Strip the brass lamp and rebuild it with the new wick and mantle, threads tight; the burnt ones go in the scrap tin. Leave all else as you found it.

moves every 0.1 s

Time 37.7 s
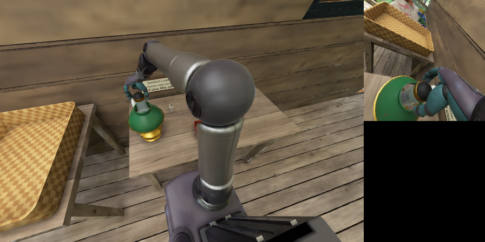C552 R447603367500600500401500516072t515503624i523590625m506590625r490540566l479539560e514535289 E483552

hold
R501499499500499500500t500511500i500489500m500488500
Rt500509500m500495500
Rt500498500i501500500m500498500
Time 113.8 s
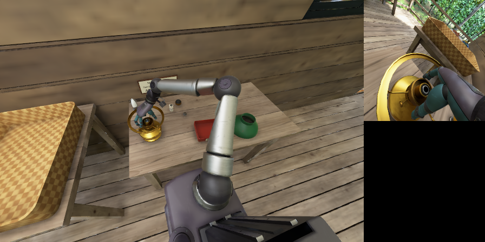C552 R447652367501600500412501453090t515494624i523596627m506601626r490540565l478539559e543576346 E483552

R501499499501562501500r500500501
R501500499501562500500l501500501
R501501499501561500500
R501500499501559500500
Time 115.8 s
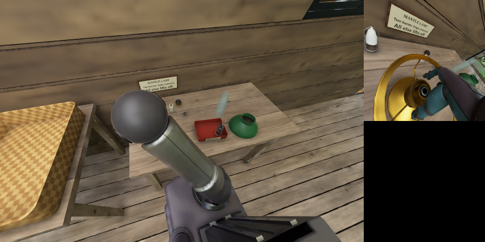C552 R448652368500600501563500578091t515493624i523598627m506601626r490540566l479539560e481548288 E483552

R500503497500559500500
R501503497499554500500
R501503498499547500500
R501503499499537500500
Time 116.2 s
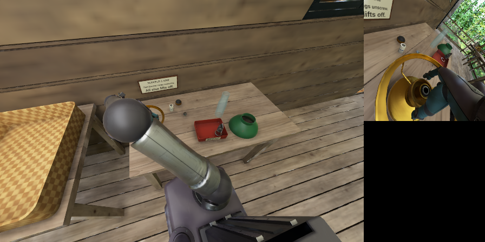C552 R448653367500600501596500527091t515493624i523598627m506601626r490540566l479539560e470558294 E483552

R501503499499528500500
R501502499499518500500
hold
hold
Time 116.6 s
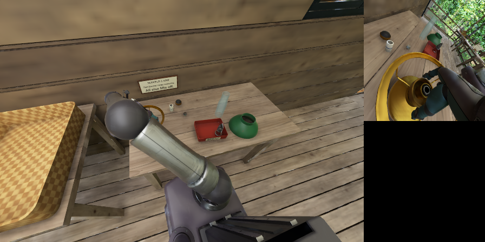C552 R448654367501600500600499507091t515493624i523598627m506601626r490540566l479539560e467563298 E483552

hold
hold
Rt500512501i500496499m500490500
R501499500500499501500t500513501i500495499m500489500
Rt500512500i500494499m500489500
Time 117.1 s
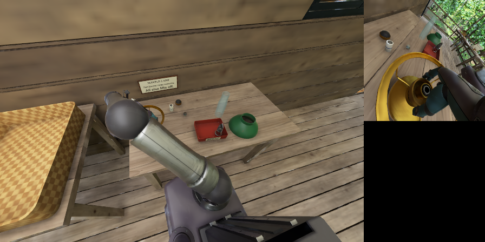C552 R448654367500600500600500507076t515502625i523593626m506593626r490540566l479539560e467563299 E483552

Rt500502500i501493499m500488500
R502499499500499500500t500496500i501491500m500494500
R502499499500498500500i500491500m500501500
R500499499500493500500t501519500i499497500m500494499r500500499l500500499
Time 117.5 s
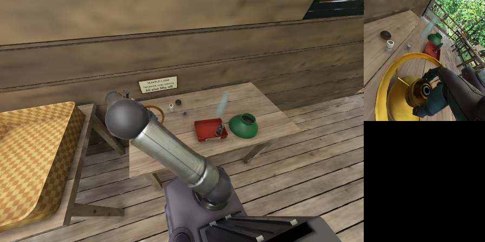C552 R448654367500600500600500508072t515500625i524586626m506587626r490540566l479539560e467562298 E483552

R500499499500485500500t502537496i499488499m500484496r500500497l500500497
R500499499500474500500t503549490i498479498m500477494
R502498499500464500500t502546490i498477498r500500497l501500497
R502498500500455500500t502546489i498476497m500475494r500500497
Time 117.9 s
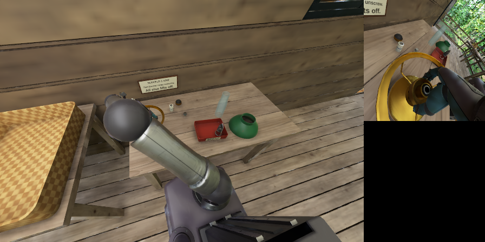C552 R448654367500600500594500533066t516505625i524587626m506587625r490540563l479539557e470558295 E483552

R502498500500450500500r500500497l501501498
R502498499501448500500t501546489m500476494r500500497l500500498
R501498499501448500500
R502498499500448500500i498478497r500501497l500500498
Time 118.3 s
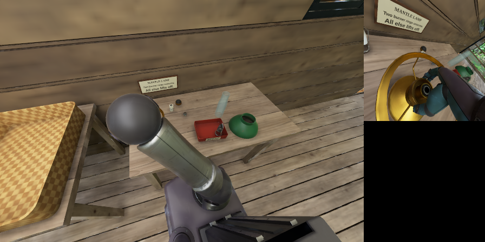C552 R448654367500600500560500580066t516505625i524586626m506586625r490540559l479540554e479549288 E483552

R502498499500449500500
R502498499500451500500
R502498499500453501500r499501499l500501499
R502498499500454501500
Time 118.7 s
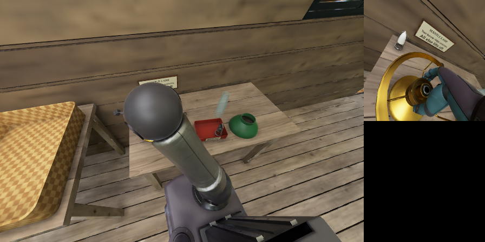C552 R447654367500600500507500600066t516505625i524586625m506587625r490541557l479540552e490543288 E483552

R502498499500456501500
R502499499500460500500t500546490i498477498r500501499l500501499
R503499499500463500500
R503499499500466500500
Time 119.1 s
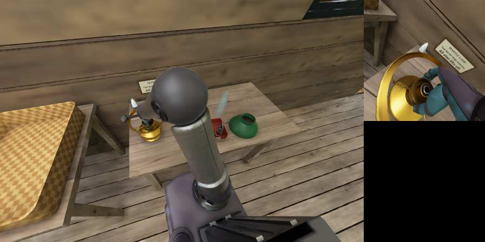C552 R447654367501600500460500591066t516506625i524587626m506587625r490542556l478542551e501540294 E483552

R503499500500468501500e546501538
R503499500500470501500
R503499500499471500500
R503499500499470500500e555516547
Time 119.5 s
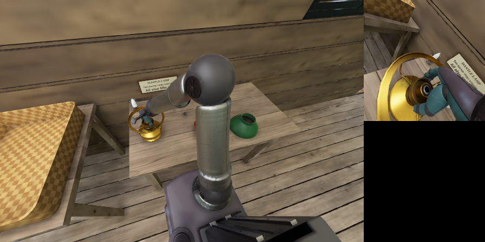C552 R447654367501600501430500571066t515506625i524587626m506587625r490542556l478542551e516541307 E483552

R503499500499468500500
R502499500499463501500e562533554
R502499500499458501500
R503498500499453501500
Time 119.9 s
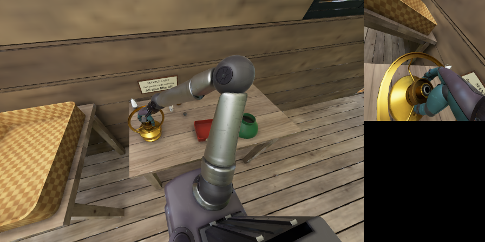C552 R447654367501600501407501537066t515506625i524587626m506587625r490542556l478542551e535550324 E483552

R503498501499451501500
R503498501499449501500
R503498501499448500500
R502498501499447500500
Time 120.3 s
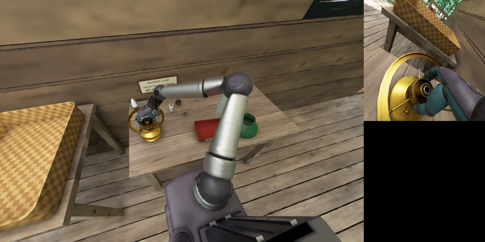C552 R447654366500600501402500479066t514506625i524587626m506587625r490542556l478542551e548571341 E483552

R502498501499447500500
R502498501499447500500
R502498501499448500500
R502497501500451500500
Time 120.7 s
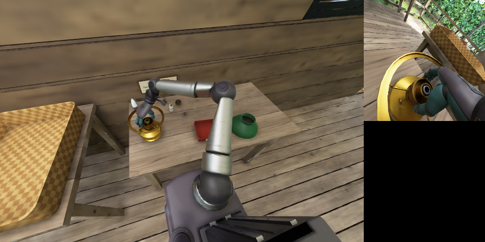C552 R447653367500600500432500427066t514506625i524587626m506587625r490542556l478542551e541585351 E483552

R502497501500456500500
R502496500499464499500
R501496500499472499500
R501496500499483499500
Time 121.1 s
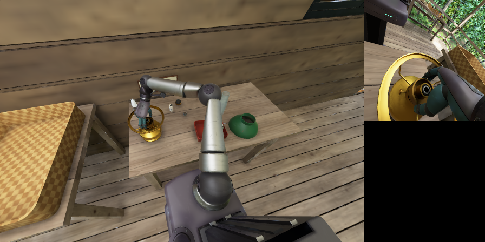C552 R447653367500600500471500404066t514506625i524587626m506587625r490542556l478542551e530591354 E483552

hold
hold
hold
Rt504545490r500501499
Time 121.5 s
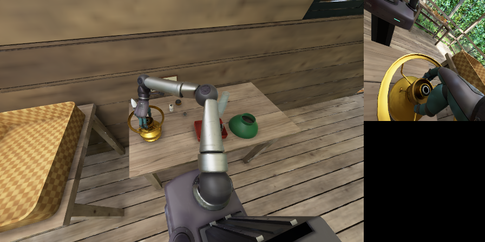C552 R447652367500600500478500403066t514506625i524587626m506587625r490542556l478542551e527591354 E483552

hold
R502498499
R503497499
R503493498
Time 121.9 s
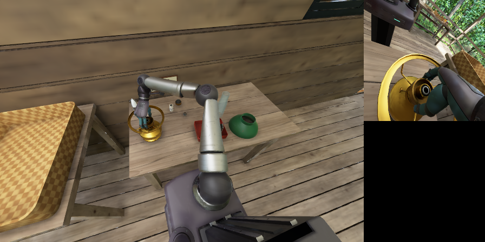C552 R448652367500600500478500403066t514506625i524587626m506587625r490543556l478542551e528591354 E483552

R502487499e502498499
R502478499
R502468499
R502461500
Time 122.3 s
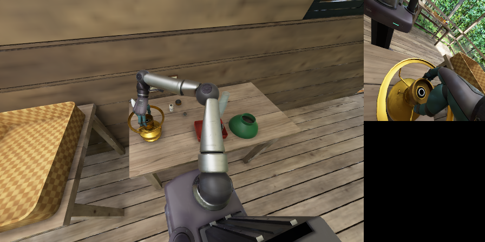C552 R448645366500600500477500403066t514506625i524587626m506587625r490543556l478542551e528589354 E483552

R502456501501502500500
R501454506500508500500
R499452515500518500500
R498456526500527500500
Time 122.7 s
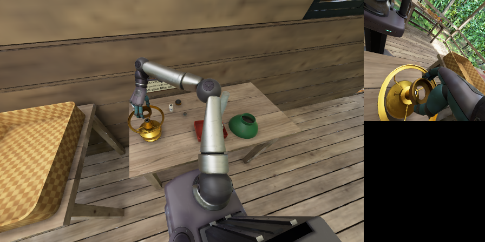C552 R448629370500600500466500406066t514506625i524587626m506587625r490543556l478542551e528582351 E483552

R498466536500534500500e505491495
R498479543500537500500
R497490547500538501500
R497499549501539501500
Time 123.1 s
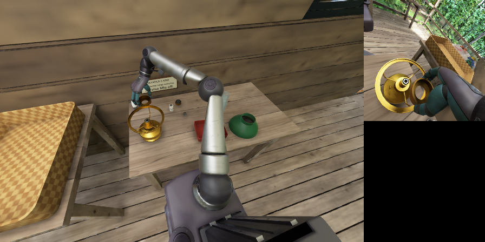C552 R446622384500600499430500429066t514506625i524587626m506587625r490543556l478542551e529580349 E483552

R497507549501539500500
R497513548501539500500
R497518546501539500500
R497522544501539500500
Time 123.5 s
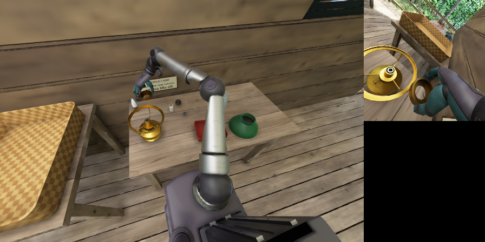C552 R445627400500600500406500467066t514506625i524587626m506587625r490543556l478542551e531580349 E483552

R497526543501539500500e506504502
R498530541501538501500e504504502
R498533539501538501500e501502501
R498536536501539500500e497499499
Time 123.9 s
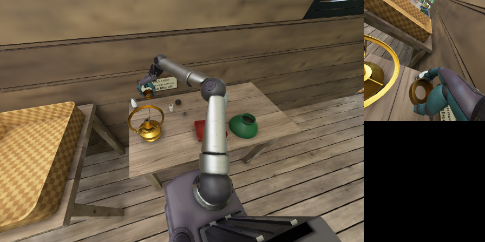C552 R444637415500600499401500512066t514506625i524587626m506587625r490543556l478542551e532581350 E483552

R497537533501539500500
R497540530501539500500
R498542527501539500500t505545490i498477497
R498545523501539500500
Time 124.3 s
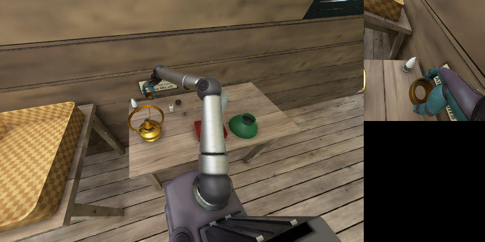C552 R443651425500600499416501555066t516505625i524587626m506587625r490543556l478542551e527580349 E483552

R499546520501539500500
R499549517501538500500
R499552514501537500500
R499551510501531500500
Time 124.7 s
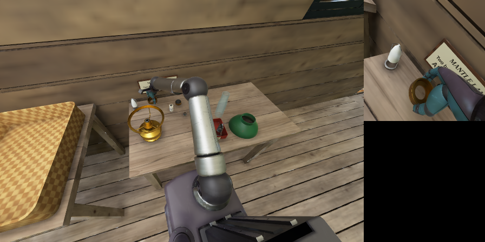C552 R443667431499600499448501585066t517505625i524586626m506587625r490543556l478542551e513578347 E483552

R500548506501522499500t502546490m500476495
R501539502501512499500
R501529500
R501517499
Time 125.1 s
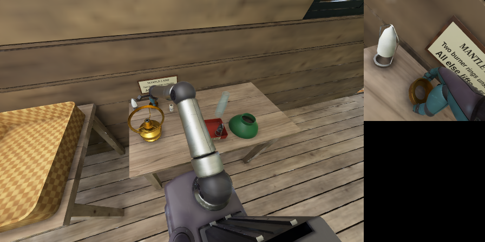C552 R443680433500600500461500592066t516505625i524586626m506587625r490543556l478542551e502583347 E483552

R501508499
hold
Rt501546490
hold
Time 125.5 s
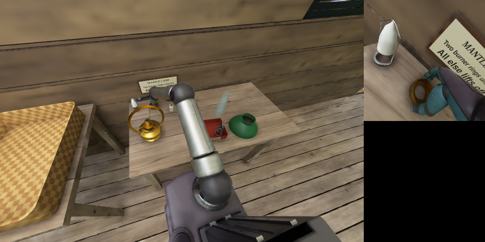C552 R443681433500600500461500592066t516505625i524586626m506587625r490543556l478542551e501584347 E483552

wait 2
Rt501535495i499483499m500481497
Rt500512500i500494500m500494500
Rt500499500i500501500m500501500
R501500499500499500500t500497500i500503500m500503500
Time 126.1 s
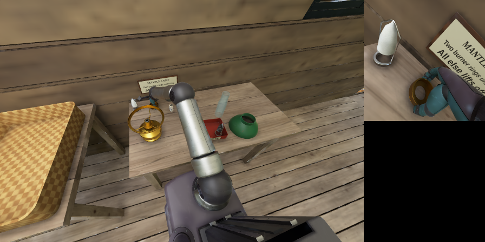C552 R443681433500600500461500592070t515503625i524588626m506588625r490543556l478542551e501584347 E483552

Rt500496500i500505500m500505500
R501499500t500486498i499512500m500515499r500498504l500498504
R501492500t500490499m500511500l500499503
R501484499t500495500m500505500r500498507l501498505
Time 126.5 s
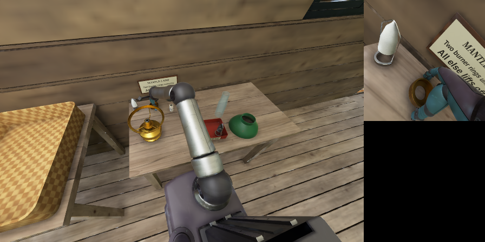C552 R443681433500600500460500592094t515491623i524600626m506601625r490541559l478540554e501584347 E483552

R501472499t500501501l501500503
R501461498500502500500r500500504l500500503
R502447496500507500500r500500502l500500502e504473485
R502436492500513500500r500500502
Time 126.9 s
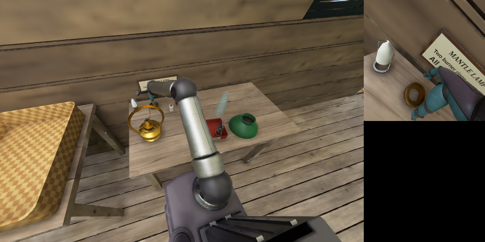C552 R443667432500600500464500593093t515493624i524600626m506600626r490540564l478540558e503577344 E483552

R502427486500518500500r500500502l500500501
R502424479500522500500l500500501
R503425470500524500500
R504429463500524500500
